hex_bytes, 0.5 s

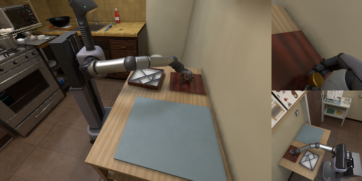R 352 551 730, 17 98 -2, 97 -17 -14, 15, tips 12 26 103, 21 53 105, 5 54 105, -9 34 50. Base. Camera 577, -3 66 75, 100 5 0

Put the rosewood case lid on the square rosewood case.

7F58007E8800800800FE98008008008008008008008008008008177DB800800800
